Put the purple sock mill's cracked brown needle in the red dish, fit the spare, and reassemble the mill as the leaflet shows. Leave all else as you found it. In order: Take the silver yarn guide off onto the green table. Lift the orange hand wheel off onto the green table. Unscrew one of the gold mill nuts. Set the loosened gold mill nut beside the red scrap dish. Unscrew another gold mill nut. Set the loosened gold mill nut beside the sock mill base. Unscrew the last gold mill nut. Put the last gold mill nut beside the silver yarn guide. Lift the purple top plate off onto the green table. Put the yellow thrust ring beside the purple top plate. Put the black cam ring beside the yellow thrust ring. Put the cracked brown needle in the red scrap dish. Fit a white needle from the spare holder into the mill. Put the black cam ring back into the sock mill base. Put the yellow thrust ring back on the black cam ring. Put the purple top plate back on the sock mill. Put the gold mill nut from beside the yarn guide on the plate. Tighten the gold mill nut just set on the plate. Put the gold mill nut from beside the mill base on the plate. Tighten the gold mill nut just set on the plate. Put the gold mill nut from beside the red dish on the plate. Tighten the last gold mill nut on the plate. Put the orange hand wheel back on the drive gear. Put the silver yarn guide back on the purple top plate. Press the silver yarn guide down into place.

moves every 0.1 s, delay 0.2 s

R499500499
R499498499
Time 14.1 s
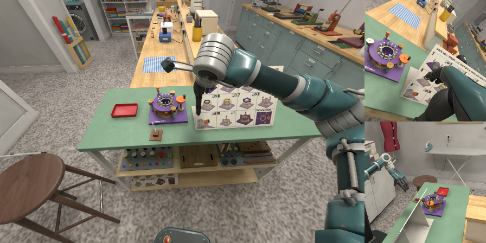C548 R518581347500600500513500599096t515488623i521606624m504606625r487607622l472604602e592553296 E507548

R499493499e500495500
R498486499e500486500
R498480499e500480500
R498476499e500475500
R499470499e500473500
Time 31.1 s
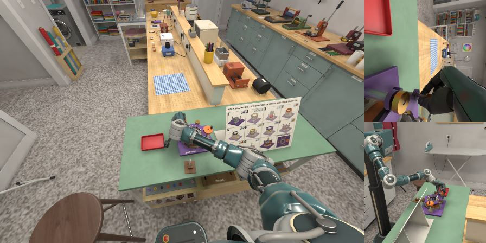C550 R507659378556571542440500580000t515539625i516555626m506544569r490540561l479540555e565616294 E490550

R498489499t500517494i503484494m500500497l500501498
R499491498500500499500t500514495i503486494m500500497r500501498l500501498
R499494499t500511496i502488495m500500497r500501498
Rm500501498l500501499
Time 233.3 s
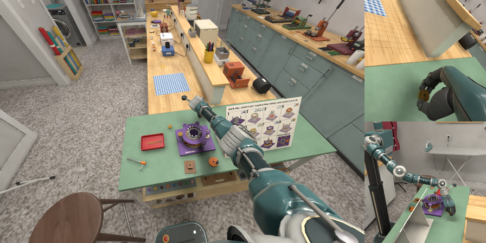C550 R536673406500600500563500578018t516532623i524565625m506566625r490541558l479540553e550603310 E490550

Ri498489496l500501499
R498491496500494500500t501521492r500502499e511499501
R496478492500485500500i499489497e532501494
R495467483501475500500e551502487
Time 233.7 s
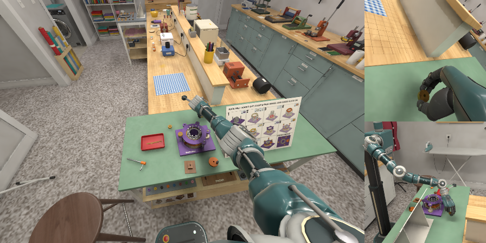C550 R536672405500600500561500579018t516532623i523565624m506566625r490542556l478541551e552603309 E490550

R493463473501468500500t501524491i498488497m499487495
R490461466501462500500
R487463461501457500500
R485467458501453500500t502522492i498489496m501488495
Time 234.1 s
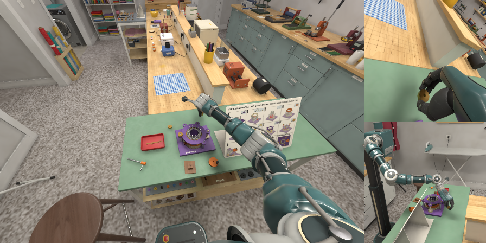C550 R534661399500600501531499595018t515532623i524565625m506566625r490543556l478542551e568604304 E490550

R486480461500456500500
R489493470500464501500t502521492
R493508482500478501500
R497517492500490501500
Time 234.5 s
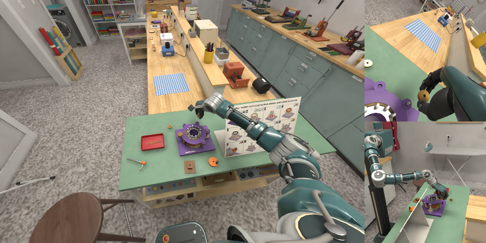C550 R528650383499600502467498594018t515531624i523564625m506566625r490543556l478542551e590598295 E490550

R498515496
R499506498
hold
hold
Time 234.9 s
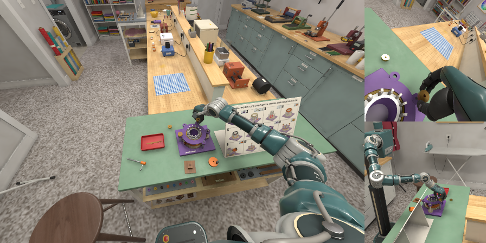C550 R527655381498600502459498591018t515531624i523564625m507566625r490543556l478542551e591599294 E490550

R499500499
R498501499
R498502499499500499500
R498502499
R498502499
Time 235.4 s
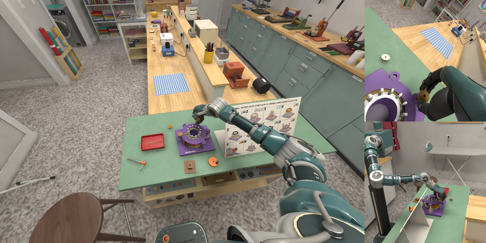C550 R527656381498600502459498591018t515531624i523564625m507566625r490543556l478542551e590600294 E490550

R498503499
R499504499e500499502
R500505499
R500504499
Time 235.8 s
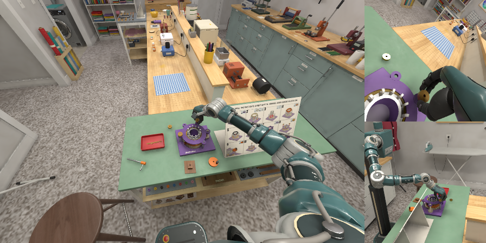C550 R526657381499600501459499591018t515531624i523564625m507566625r490543556l478542551e589600294 E490550

R499504498
R499503498
hold
R499499498t502523491m499488495
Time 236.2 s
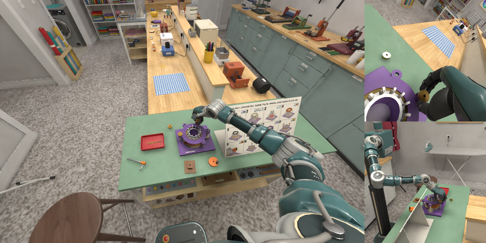C550 R527659381499600501459499591018t515531623i523564625m507566625r490543556l478542551e589600294 E490550

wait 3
R499499499
hold
Rt501514496i499493498m500493497
Rt500502500i500499500m500499500
Rt500499500i500501500m500501500
Rt500499500i500502500m500501500
Rt500499500i500502500m500502500
Rt500498500i500503500m500502500
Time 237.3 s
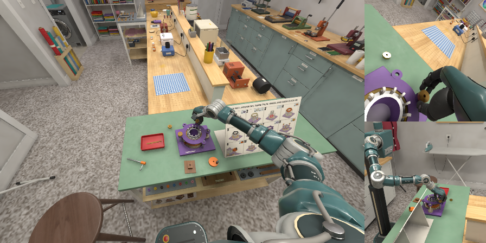C550 R527659381499600501459499591022t515529624i524566625m505567625r490543556l478542551e589600294 E490550

Rt500493500i500506500m500506500r500498502l500499501
Rt500493500m501505500r500499504l501497503
Ri500503500m501502500r500497505l501498505
Rr500499506l500499503
R496499500l500500502
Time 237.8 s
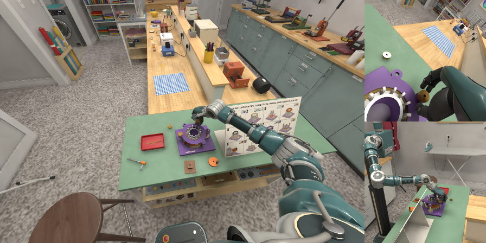C550 R527659381499600501459499591033t515524624i524572625m505572625r490541558l478540552e589600294 E490550

R487500506500500499500r500500504l500500502
R480500512499500498500
R480499516r500500502
R488499518l500500502
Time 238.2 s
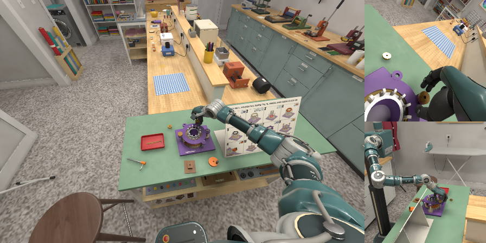C550 R525659382499600500459499591035t515522624i524572625m506572625r490540564l478539556e587600296 E490550

R500499520t499505500
R512499517t497506500
R521499508t495505500l501500501
R524500497t493502500
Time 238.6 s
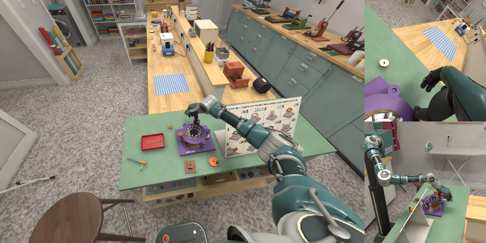C550 R520659389500600499459501591039t519518624i524572625m506572625r490540566l478539559e580600301 E490550

R520501485t493497500
R510501478t495493501
R498501477t498490501
R488501482t501491501
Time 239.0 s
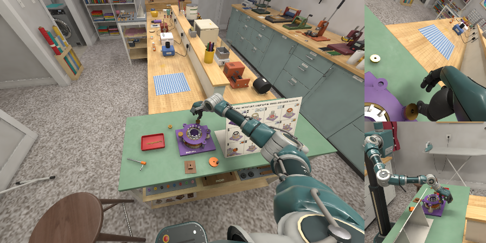C550 R528658389500600500459500591027t512530623i524572625m506572625r490540566l479539559e585599297 E490550

R481500491t503494500
R480500499t505498500
R483500509t505501500
R489499516t505505500
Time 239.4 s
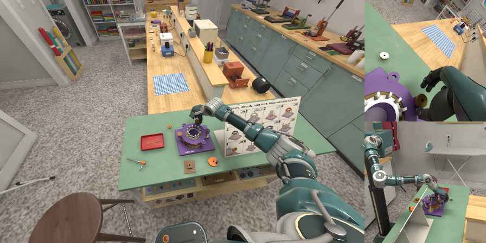C550 R524659384500600500459500591040t510517624i524572625m506572625r490540566l479539559e585601297 E490550

R499499520t503509500
R511499518t500511500
R521499509t497510499
R525499498t494506499
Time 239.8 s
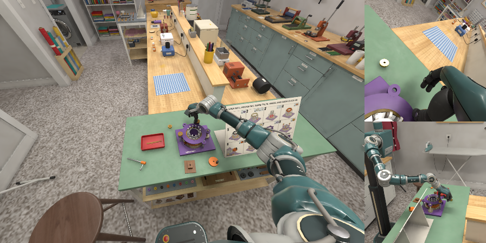C550 R520659389500600499459501591042t519514625i524572625m506572625r490540566l479539559e579601301 E490550

R521500486t492500500
R512501479t492494501e519498489
R499502477t495488502
R489502480t499486502
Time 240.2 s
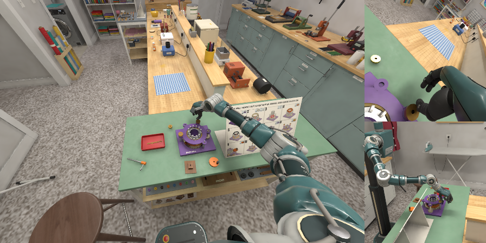C550 R527658390500600500459500591023t517533622i524572625m506572625r490540566l479539559e583600299 E490550

R481501489t503488502
R479500499t506493501
R482500509t506498501
R490499516t506503500
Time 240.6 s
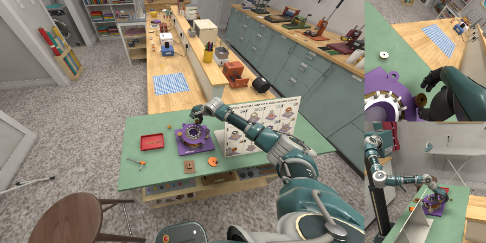C550 R524659384500600500459500591038t509518624i524572625m506572625r490540566l479539559e585600297 E490550

R501499520t503506500
R512499517t500509499
R521499509t496510499
R525499498t492507499
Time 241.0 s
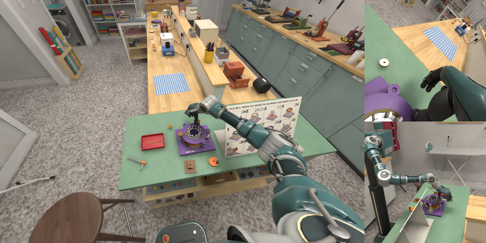C550 R520659390500600499459501591043t522514625i524572625m506572625r490540566l479539559e579600302 E490550

R521501486t490501500
R512502478t490494501
R500503476t494488502
R489502480t499486502
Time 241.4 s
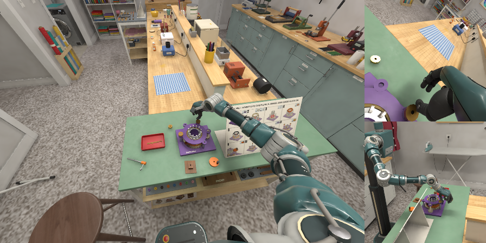C550 R527658390500600500459500591024t517533622i524572625m506572625r490540566l479539559e584599299 E490550

R481500489t502489502
R479500499t504494501
R482500509t505499501
R491500516t504503500
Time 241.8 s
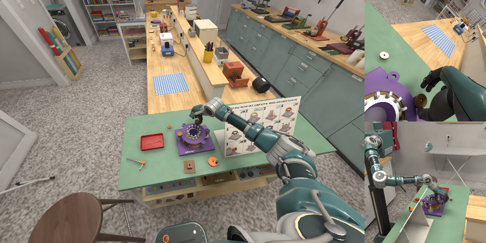C550 R524659384500600500459500591039t509517624i524572625m506572625r490540566l479539559e585601297 E490550

R501499520t504508500
R511499518t501511499
R521499509t496512499
R525500498t491509498e516494494
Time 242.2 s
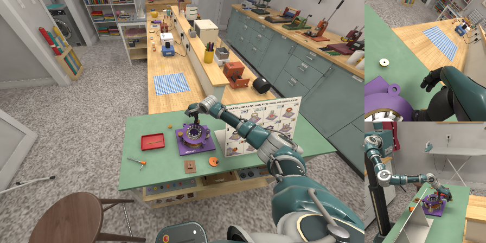C550 R520659390500600499459501591044t522513625i524572625m506572625r490540566l479539559e579601302 E490550

R522501486t490502499e520496489
R514502481t490495500e517498489
R505502484t494490502
R500501492t498488502
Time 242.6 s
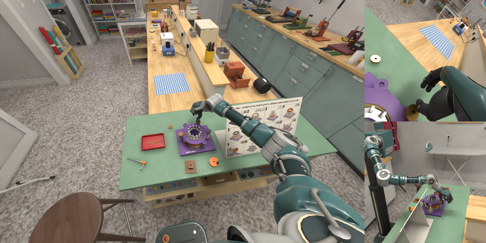C550 R527658390500600500459500591024t516533622i524572625m506572625r490540566l479539559e584599299 E490550

Rt501493502
Rt504497501
Rt504500500
Rt504501500
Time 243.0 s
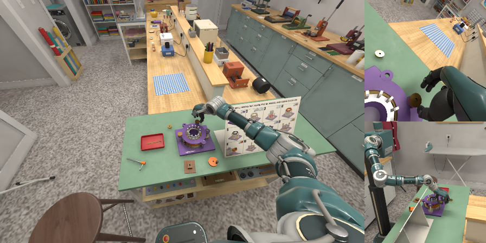C550 R528659387500600500459500591036t511521624i524572625m506572625r490540566l479539559e586599298 E490550

R497499495
R493499490t503501500
R487499487t503501500
R482499491t504501500
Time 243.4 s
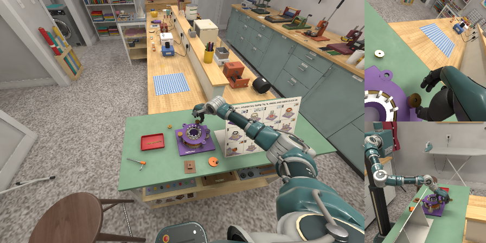C550 R528659387500600500459500591036t513521624i524572625m506572625r490540566l479539559e586599297 E490550

R479499499t505502500
R481499509t505504500
R488499517t504507500
R499499521501500500500
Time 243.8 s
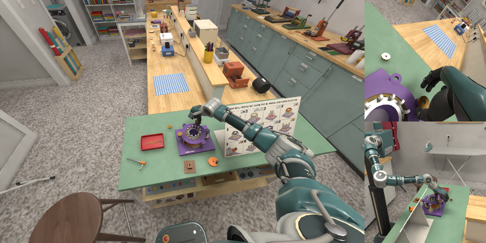C550 R523659384500600499459501591040t514517625i524572625m506572625r490540566l479539559e584601298 E490550

R511499517t499507499
R520499507t496504499
R523499496t494501499
R518500485t493497500
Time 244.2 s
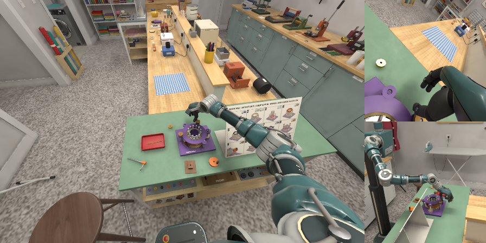C550 R522659391500600500459500591033t521524624i524572625m506572625r490540566l479539559e580600301 E490550

R509501479t494492501
R498502477t497488502
R489502481t500487503
R481501489t503489502
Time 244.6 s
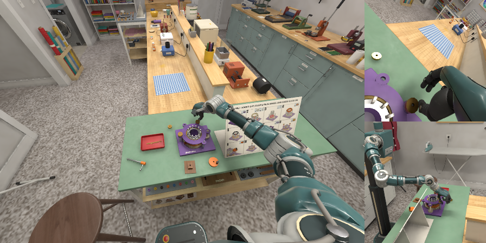C550 R528659388500600501459500591025t513532622i524572625m506572625r490540566l479539559e585600297 E490550

R478500499t505494501
R482500509t504498500
R490499516t503502500
R501499519t502507500
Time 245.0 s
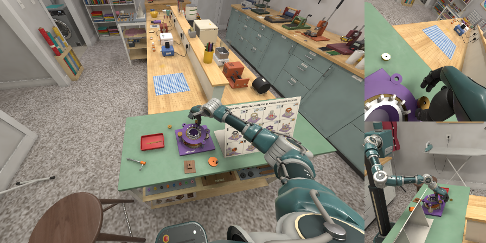C550 R522660384500600500459500591042t513515625i524572625m506572625r490540566l479539559e584601298 E490550

R511499517t499510500
R520499509t495511499
R524500499t491509499
R522501487t488502499e520496490
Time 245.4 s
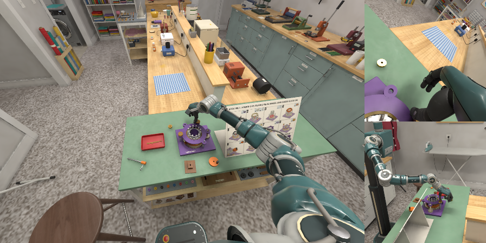C550 R521659391500600500459500591041t524516625i524572625m506572625r490540566l479539559e579601301 E490550

R514502479t488495500
R503503476t489487502
R493503479t492479504
R486502485t495470506
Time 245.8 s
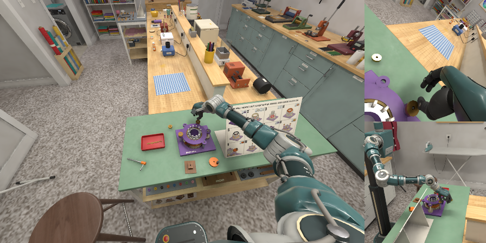C550 R527659387500600501459499591015t515542619i524572625m506572625r490540566l479539559e586600296 E490550

R482501491t500464507
R478501499t504459507
R482501506t507458506
R493502512t513460504
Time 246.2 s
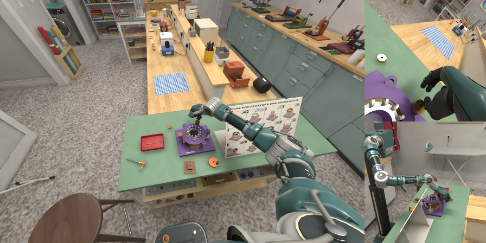C550 R523659385500600501459499591015t503542618i524572625m506572625r490540566l479539559e584600296 E490550

R508503511t519466503
R522504505t524472501
R526505493t523478500
R520505479t518480499
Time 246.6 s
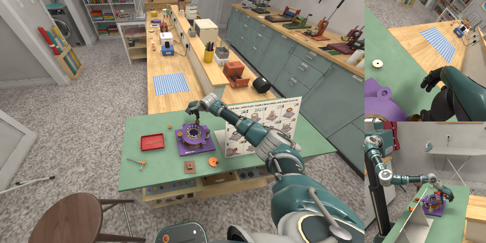C550 R521658392500600501458499591040t504516624i524572625m506572625r490540566l479539559e579600301 E490550

R509505469t510478499
R499505467t506471499
R490505471t505465500
R482505480t506462500
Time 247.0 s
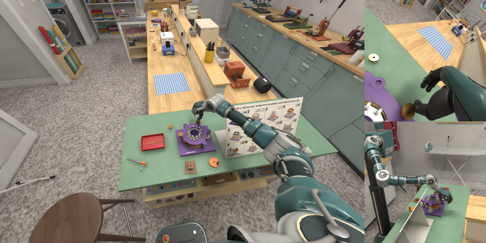C550 R528658389500600502459498591027t521530623i524572625m506572625r490540566l479539559e585599296 E490550

R478505486t509460500e489503506
R476504491t513461500
R488502491t514465499
R513491494t500502500
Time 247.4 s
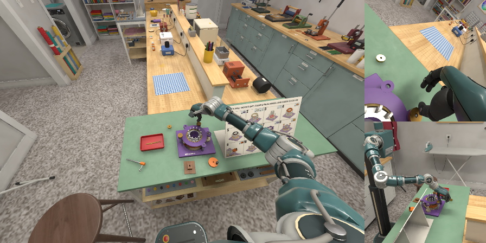C550 R523658385500600502458498591030t513527624i524572625m506572625r490540566l479539559e584600296 E490550

R526488492t493522501
R520492493t492524501
Rt493516500
hold
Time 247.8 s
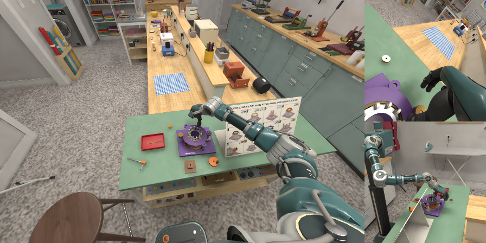C550 R526656383500600500459500591051t522506625i524572625m506572625r490540566l479539559e588599296 E490550

hold
hold
hold
R501499498
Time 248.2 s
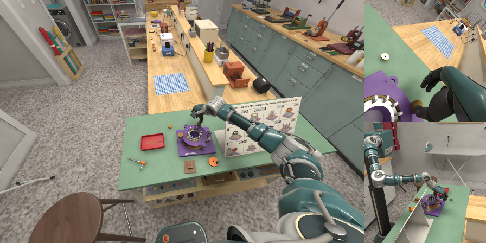C550 R527656382500600500459500591036t515521625i524572625m506572625r490540566l479539559e589599296 E490550

R501500499
hold
hold
hold
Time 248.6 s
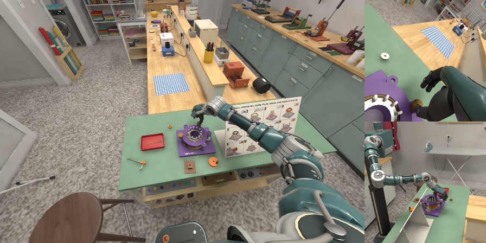C550 R527656382500600500459500591036t515521625i524572625m506572625r490540566l479539559e589599295 E490550

R499498498t500498500i500502501m500503501
hold
R499498499m500502500
R498497499
R498488499
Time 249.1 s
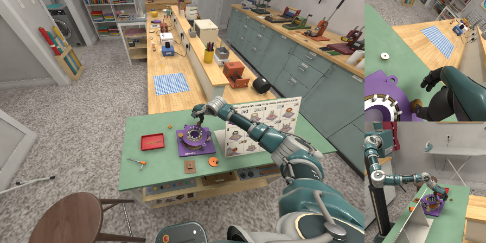C550 R527655382500600500459500591039t515520625i524574626m506574626r490540566l479539559e589599295 E490550

R497480498500502500500
R490478500500506500500
R477485502500511500500
R458497505500517500500
